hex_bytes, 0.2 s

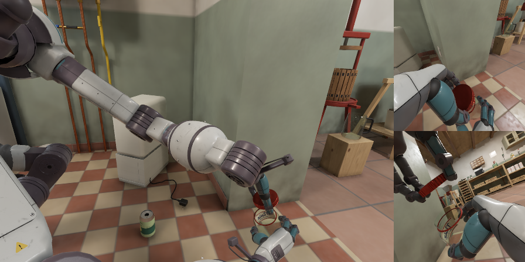R 275 566 546, 15 38 91, 91 -42 2, 81, tips 22 6 153, 30 106 154, 6 108 154. L 225 431 524, 44 90 -1, 5 -4 -100, 67, tips 23 -14 153, 31 -104 155, 4 -98 154. Camera 799, 1 36 93, 100 -3 0

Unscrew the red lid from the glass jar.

84F7239318427F683E7227F38007FF8008008008008008007F980580280C815B688E9800800800800800800800800800
